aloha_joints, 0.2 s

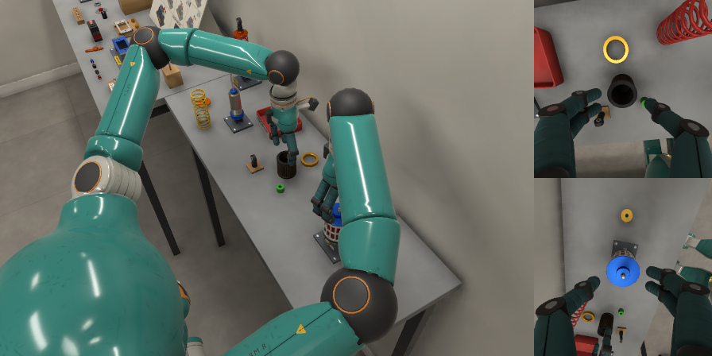R joints 138 31 -75 70 108 -101 -131, 516 58 150, 0 0 -100, -93 -37 0, 63, tips 0 -41 146, 12 40 147, -12 39 146. L joints 144 88 -106 106 -69 86 -50, 494 304 85, 0 0 -100, -4 -100 0, 59, tips 0 39 145, 12 -38 147, -12 -38 147. Torso joints 350. Base. Camera 240 -401 826, 18 64 -75, 94 -34 -7
[2.518, 1.540, -1.845, 1.845, -1.202, 1.504, -0.865, 0.47, 0.000, 0.039, 0.145, 0.012, -0.038, 0.147, -0.012, -0.038, 0.147, 2.412, 0.543, -1.305, 1.218, 1.882, -1.755, -2.280, 0.50, 0.000, -0.041, 0.146, 0.012, 0.040, 0.147, -0.012, 0.039, 0.146, 0.350, 0.000, 0.000, 0.000]

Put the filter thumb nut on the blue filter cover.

[2.525, 1.541, -1.842, 1.843, -1.200, 1.512, -0.864, 0.48, 0.000, 0.040, 0.145, 0.012, -0.038, 0.147, -0.012, -0.038, 0.147, 2.427, 0.599, -1.331, 1.248, 1.908, -1.749, -2.293, 0.51, 0.000, -0.041, 0.146, 0.012, 0.039, 0.147, -0.012, 0.039, 0.146, 0.347, 0.000, 0.000, 0.000]
